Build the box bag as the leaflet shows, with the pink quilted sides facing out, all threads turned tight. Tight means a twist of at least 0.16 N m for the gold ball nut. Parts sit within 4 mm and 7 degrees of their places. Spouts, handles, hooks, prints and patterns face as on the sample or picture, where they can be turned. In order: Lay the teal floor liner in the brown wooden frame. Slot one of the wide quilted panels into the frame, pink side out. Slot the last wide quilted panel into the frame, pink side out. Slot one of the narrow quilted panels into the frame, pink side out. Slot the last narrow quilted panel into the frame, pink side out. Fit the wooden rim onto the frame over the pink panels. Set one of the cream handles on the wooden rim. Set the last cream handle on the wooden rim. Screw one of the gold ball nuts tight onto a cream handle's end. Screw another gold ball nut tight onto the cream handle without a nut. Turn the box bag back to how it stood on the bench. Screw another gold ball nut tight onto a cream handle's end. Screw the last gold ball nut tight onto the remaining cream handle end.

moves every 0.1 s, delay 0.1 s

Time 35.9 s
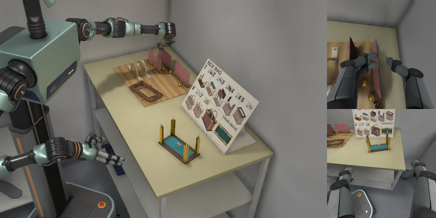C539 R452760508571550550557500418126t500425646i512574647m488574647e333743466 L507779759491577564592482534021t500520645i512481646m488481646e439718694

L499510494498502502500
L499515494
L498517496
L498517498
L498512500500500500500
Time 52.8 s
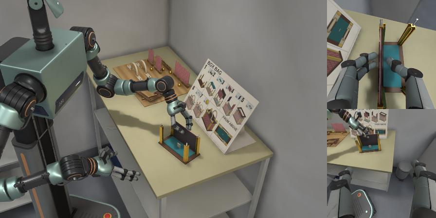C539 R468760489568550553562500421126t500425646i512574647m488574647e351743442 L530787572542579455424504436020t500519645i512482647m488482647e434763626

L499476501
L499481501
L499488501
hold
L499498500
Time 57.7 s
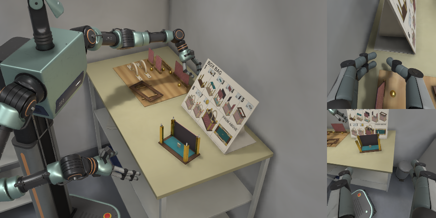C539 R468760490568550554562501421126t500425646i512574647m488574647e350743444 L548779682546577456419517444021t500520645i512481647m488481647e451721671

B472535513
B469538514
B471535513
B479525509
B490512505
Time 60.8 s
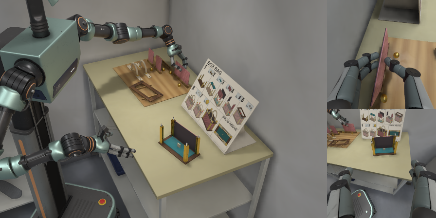C539 R461760518565550557566500425126t500425646i512574647m488574647e346743464 L532789712545578457421512439009t500515646i512488647m488489647e444723690

Lt500494500i500506500m500506500
Lt500494500i500506500
Lt500498499i500501499m500502499
Lt500495497i500503498m500505497
L499497499
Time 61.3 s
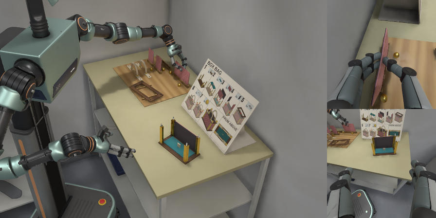C539 R461760518565550557566500425126t500425646i512574647m488574647e346743464 L532789712545578457421512439001t500511646i512492647m488493648e444723690

L499492499t500494498i500505499m500506498
L499486500t500494498
L500478501
L500475501
L500479499
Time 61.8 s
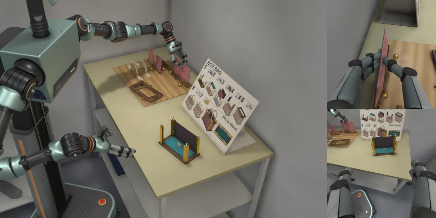C539 R461760518565550557566500425126t500425646i512574647m488574647e346743464 L532782712545578457421512439000t500510646i512493647m488494647e442723692

L499486499
hold
hold
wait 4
L498498500
hold
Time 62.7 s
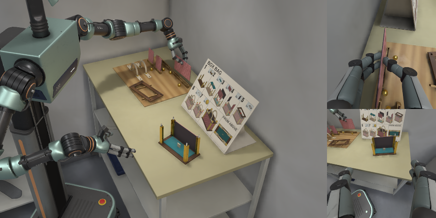C539 R461760518565550557566500425126t500425646i512574647m488574647e346743464 L532778712545578457421512439000t500510646i512493647m488494647e440721694

L499498500
hold
hold
L497497494
L495494487501501500500
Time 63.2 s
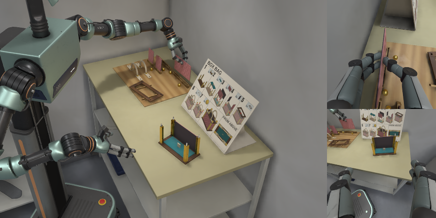C539 R461760518565550557566500425126t500425646i512574647m488574647e346743464 L532778712545578457421512439000t500510646i512493647m488494647e440721694

L491491476501504501500
L487488465501506502500
L483487456502509503500
L480486451503512504500
L480486449503513504500
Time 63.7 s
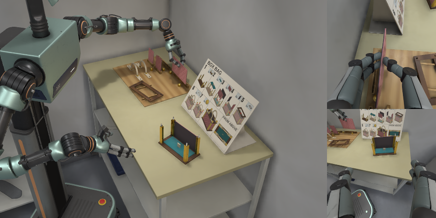C539 R461760518565550557566500425126t500425646i512574647m488574647e346743464 L526773695537581455415511449000t500510646i512493647m488494647e429718702

L483487450503511504500
L487487450502508503500
L491486449502504501500
L497484448501499500500
L502484449500494499500
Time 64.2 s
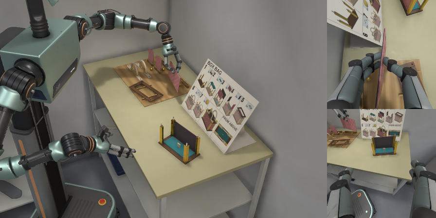C539 R461760518565550557566500425126t500425646i512574647m488574647e346743464 L520766665527585455408509461000t500510646i512493647m488494647e425713705

L506484448500490498500
L509485448500487497500
L510485448499485496500
L510485447499484496500
L509486448499485497500
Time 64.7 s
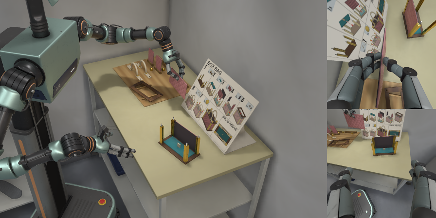C539 R461760518565550557566500425126t500425646i512574647m488574647e346743464 L525758637541583463421513440000t500510646i512493647m488494647e432735690

L507487449499487498500
L504489452500489498500
L502491457500491498500
L500493468500494499500i500504498m500504499
L499495481500497499500
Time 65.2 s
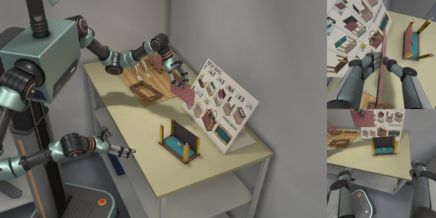C539 R461760517565550557566500424126t500425646i512574647m488574647e346743464 L528754615550582470433514427000t500510646i512493647m488494647e440752661

L498498493
L499500499500500500500
hold
L499499501
hold
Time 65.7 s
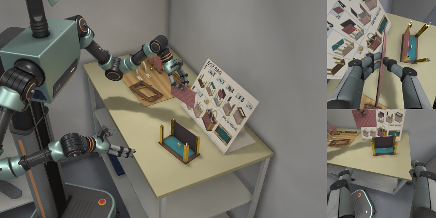C539 R461760518565550557566500425126t500425646i512574647m488574647e346743464 L528753612550581471434515426000t500510646i512493647m488494648e441755652

B501492499
B502478497
B503462494
B504450492
B505444491
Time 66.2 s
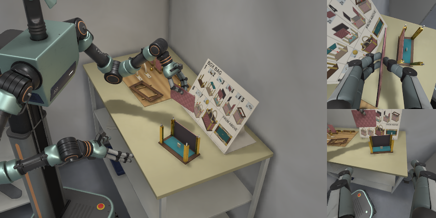C539 R459759507566550556565500424126t500425646i512574647m488574647e344743456 L527753601550581470433514427000t500510646i512493647m488494648e440755643

B506441491
B505445491
B504453492
B503466494
B502481497
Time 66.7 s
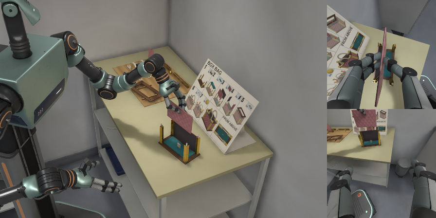C539 R451760473568550554562501422126t500425646i512574647m488574647e335743428 L522753564549582470431515429000t500510646i512493647m488494648e437755611

hold
hold
hold
hold
hold
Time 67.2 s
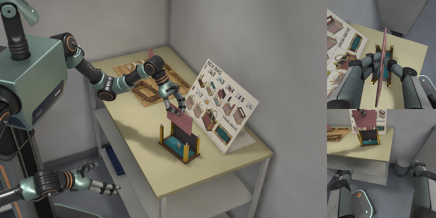C539 R451759472568550554562500422126t500425646i512574647m488574647e334743424 L522753563549581469431514429000t500510646i512493647m488494648e437755607

hold
hold
hold
hold
L496501499
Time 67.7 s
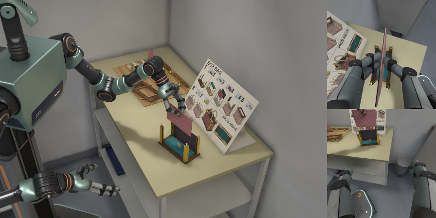C539 R451760471568550554562500422126t500425646i512574647m488574647e334743423 L522753562549582469431515429000t500510646i512493647m488494648e437755606

L492503495499500501500
L487506492
L486508492499500501500
L491510495
L497510499
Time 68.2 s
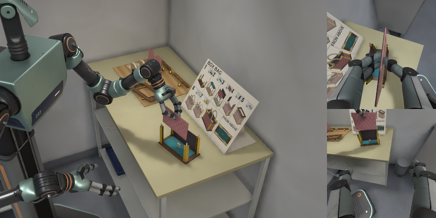C539 R451760471568550554562500422126t500425646i512574647m488574647e334743423 L517756559548582468431513429000t500510646i512493647m488494648e433758604

L499510500500500501500
L500507500
L499504500
hold
L499499501
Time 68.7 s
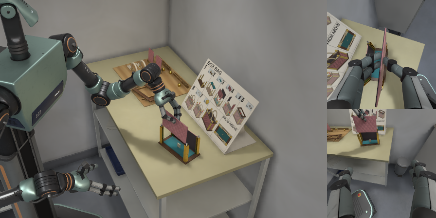C539 R451760471568550554562500422126t500425646i512574647m488574647e334743423 L517760558547582468431512429000t500510646i512493647m488494648e431759603

hold
hold
hold
hold
L500500501
Lm500505497
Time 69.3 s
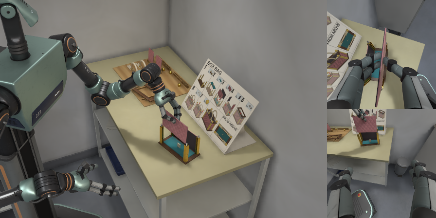C539 R451760471568550554562500422126t500425646i512574647m488574647e334743423 L517760559547582468431512429000t500510646i512493647m488494648e431759603

L499499501
hold
hold
L498500500
L497501499
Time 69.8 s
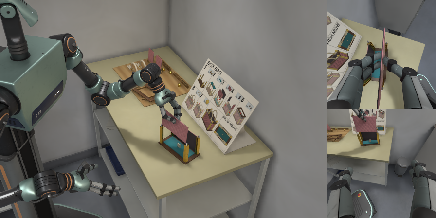C539 R451760471568550554562500422126t500425646i512574647m488574647e334743423 L517761559547582468431512429000t500510646i512493647m488494647e431759603

L497503499
L498505500
L500505500
L502504499
L502505499
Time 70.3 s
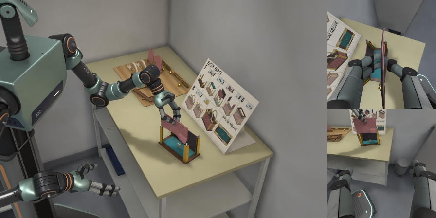C539 R450760471568550554562500422126t500425646i512574647m488574647e334743423 L517763558547582468431512429000t500511646i512493647m488494647e429760603

L501505499i500503499m500503499
L500506500
L499505500
hold
L500501500
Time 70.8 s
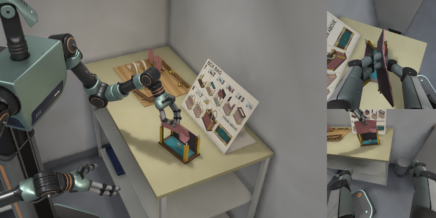C539 R451760471568550554562500422126t500425646i512574647m488574647e334743423 L517765558547582468431512429000t500511646i512493647m488494646e428760602

hold
hold
L499497501
L499493501
L500489500
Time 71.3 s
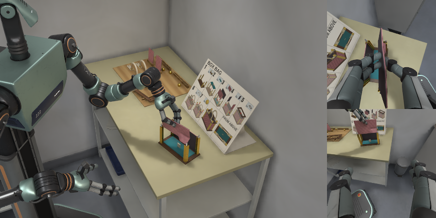C539 R451760471568550554562500422126t500425646i512574647m488574647e334743423 L517765558547582468431512429000t500511646i512493647m488494647e428760602

L500488500
L499488500
L499490500
L499494501
L499497501
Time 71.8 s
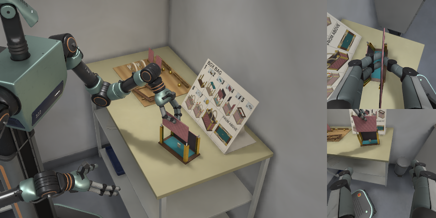C539 R451760471568550554562500422126t500425646i512574647m488574647e334743423 L518760558547582468431512429000t500510646i512493647m488494647e431759602

hold
hold
L499500501498501501500
L499501501497503502500
L499502502497504503500
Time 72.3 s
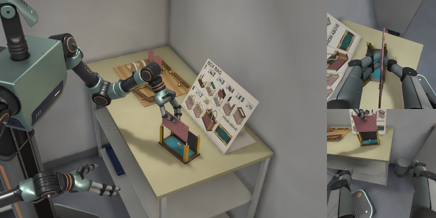C539 R451760471568550554562500422126t500425646i512574647m488574647e334743423 L518760558546582466430510429000t500510646i512493647m488494647e432759603

L499501502496504503500
hold
hold
L499499500
hold
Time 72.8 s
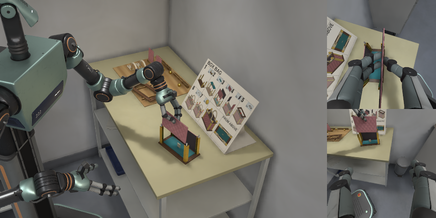C539 R451760471568550554562500422126t500425646i512574647m488574647e334743423 L517760558542582461427505432000t500510646i512493647m488494647e433757608

hold
L499501501
L498503501
L498504501
L498504501
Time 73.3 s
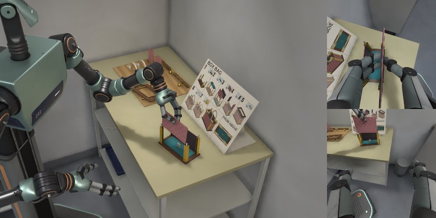C539 R451760471568550554562500422126t500425646i512574647m488574647e334743423 L517762558542582461427505432000t500510646i512493647m488494647e432757608

L500505500
L501504499
L501504499
L500504500
L499504500
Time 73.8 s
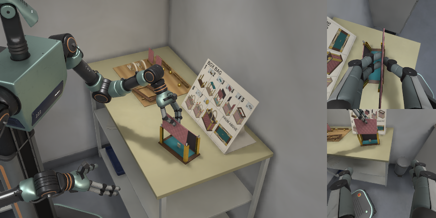C539 R451760471568550554562500422126t500425646i512574647m488574647e334743423 L518764558542582461427505432000t500510646i512493647m488494647e431758607

L499504500
hold
hold
hold
L499496501
L499492501
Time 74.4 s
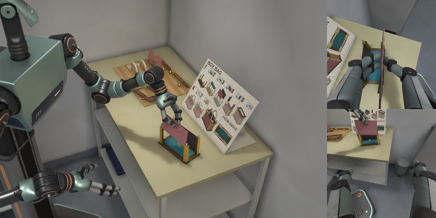C539 R451760471568550554562500422126t500425646i512574647m488574647e334743423 L518766558542582461427505432000t500510646i512493647m488494647e431758607

L499489501
L499488500
L499488500
L499491500
L499494501
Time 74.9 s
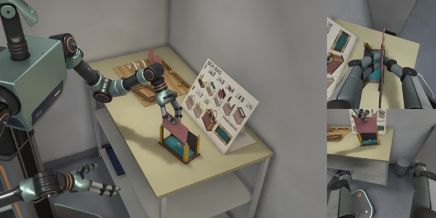C539 R451760471568550554562500422126t500425646i512574647m488574647e334743423 L518760558542582461427505432000t500510646i512493647m488494647e433757607

hold
L499499501
hold
hold
L498501501
L498503502500501501500
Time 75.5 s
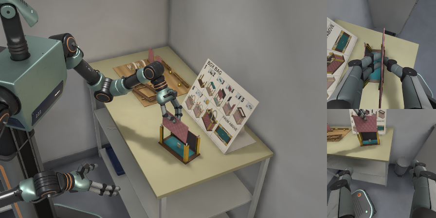C539 R451760471568550554562500422126t500425646i512574647m488574647e334743423 L518760558542582461427505432000t500510646i512493647m488494647e433757607

L498502502
hold
hold
hold
L498500500
L498502500
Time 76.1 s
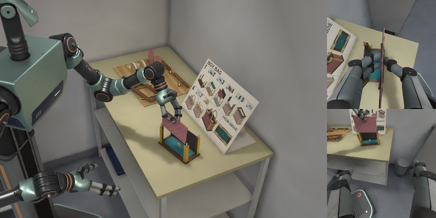C539 R451760471568550554562500422126t500425646i512574647m488574647e334743423 L517761558541583461426505433000t500510646i512493647m488494647e433757608

L498504500
L499505500
L500504499
L500503499
L500504499
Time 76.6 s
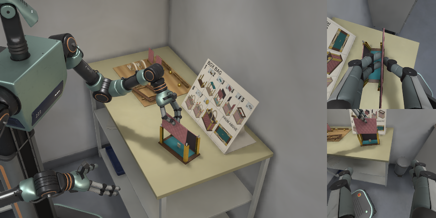C539 R451760471568550554562500422126t500425646i512574647m488574647e334743423 L517763558541583461426505433000t500510646i512493647m488494647e432758607

L499505499
L499504500
L499503501
L499502501
hold
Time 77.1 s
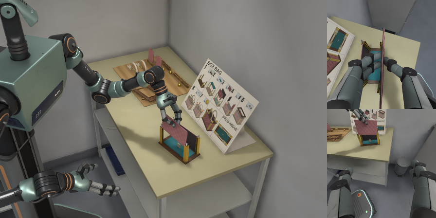C539 R451760471568550554562500422126t500425646i512574647m488574647e334743423 L518766557541583461426505433000t500510646i512493647m488494647e431758607

hold
hold
L498503502498500498500
L498507504496500497500
L497510505494500497500
L497512506494500497500
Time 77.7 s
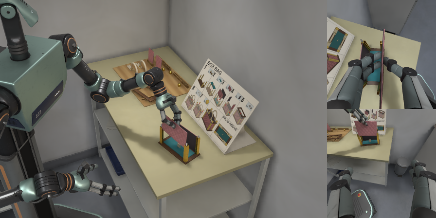C539 R451760471568550554562500422126t500425646i512574647m488574647e334743423 L517768558542581459426504433000t500510646i512493647m488494647e428759610

L497518504
L498525502
L499529500499500500500
L500529500
L499525500
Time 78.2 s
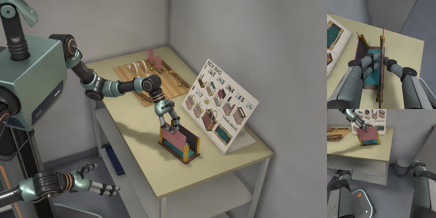C539 R451760471568550554562500422126t500425646i512574647m488574647e334743423 L517779559544577454426502433000t500510646i512493647m488494647e421760614

L499518501
L499512501
L499509500
hold
hold
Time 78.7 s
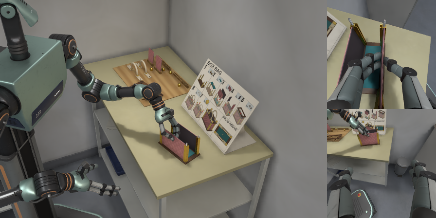C539 R451760471568550554562500422126t500425646i512574647m488574647e334743423 L517789559544577454426502433000t500510646i512493647m488494647e418762612

L499500501
hold
hold
hold
Lt500496499i500502499m500502500
Lt500501500i500501500m500501500
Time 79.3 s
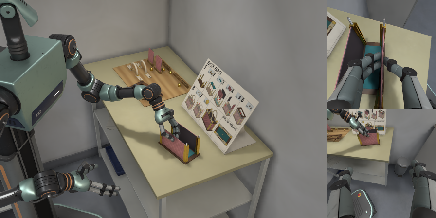C539 R451760471568550554562500422126t500425646i512574647m488574647e334743423 L517789559544577454426502433000t500510646i512493647m488494647e418762612

Lt500502500i500498500m500499500
Lt500503500i500497500m500497500
Lt500503500i500495500m500496500
Lt500507500i500491500m500491500
Lt500506499i500491499m500491499
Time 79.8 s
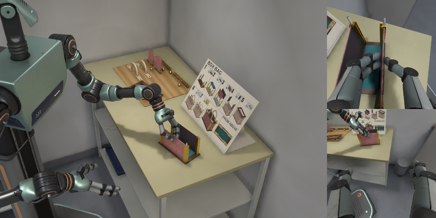C539 R451760471568550554562500422126t500425646i512574647m488574647e334743423 L517789559544577454426502432006t500513646i512490647m488491647e418762612

hold
Li500497500
hold
L499496500
L499491500
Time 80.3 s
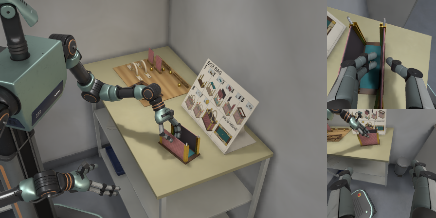C539 R451760471568550554562500422126t500425646i512574647m488574647e334743423 L517789559544577454426502433020t500519645i512482647m488482646e418762612

L499484501
L499476501
L499476500
L500482500
L500488500
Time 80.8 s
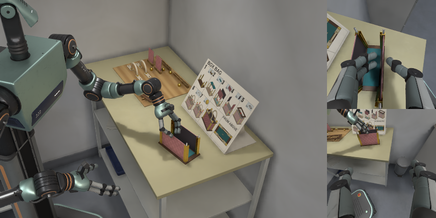C539 R451760471568550554562500422126t500425646i512574647m488574647e334743423 L517780559544577454426502432020t500519645i512482647m488482646e420760614

hold
hold
hold
hold
L502500503501504501500t500501500i500499500m500499500
L507499506502508501500
